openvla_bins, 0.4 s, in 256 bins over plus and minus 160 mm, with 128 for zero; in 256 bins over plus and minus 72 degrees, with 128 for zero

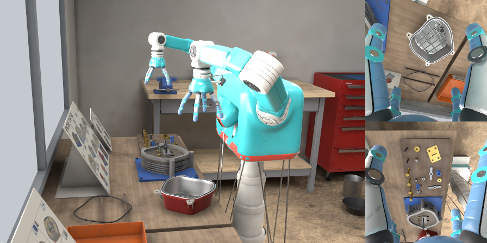R -128 -204 2010, -1 96 27, 82 16 -55, 126, tips 0 -72 123, 91 0 113, 0 72 123, -91 0 113. L 62 -28 1362, -2 97 26, 96 9 -25, 126, tips 0 73 123, 73 0 123, 0 -73 123, -73 0 123. Base. Camera 1469, 3 -96 -26

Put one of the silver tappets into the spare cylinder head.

126 140 128 128 134 129 200 128 138 128 129 128 127 128 116 128 127 128 127 128 128 128 128 128 128 255 128 128 128 128 128 128 128 128 128 128 128 128 128 128 128
